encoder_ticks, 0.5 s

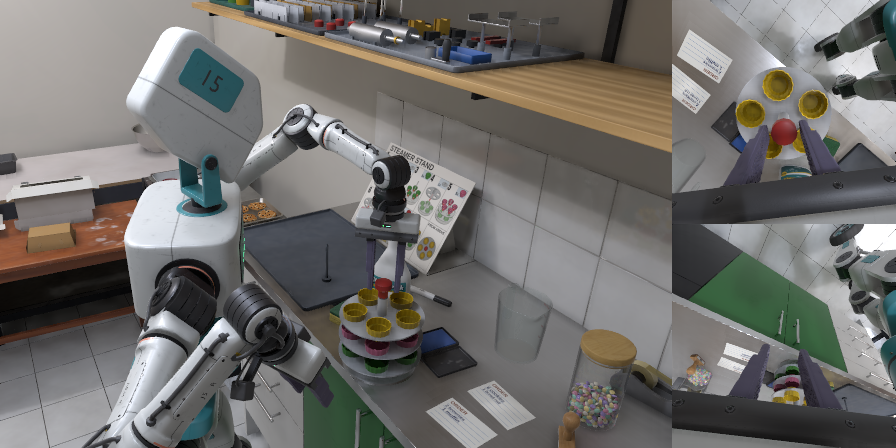R joints 135 114 -88 131 120 -105 -17, 263 -369 212, 34 37 -87, -73 68 1, 44. L joints 129 -2 -113 71 134 -84 134, 447 -47 209, 0 0 -100, -95 32 1, 46. Torso joints 386. Base. Camera 197 -1117 878, 12 89 -43, 99 -12 2
3580,3346,1044,3539,3409,851,1855,44,3510,2025,761,2859,3578,1092,3570,46,386,0,0,2048

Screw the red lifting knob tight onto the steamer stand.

3580,3345,1044,3539,3409,851,1856,44,3504,2031,772,2866,3565,1093,3521,24,386,0,0,2048
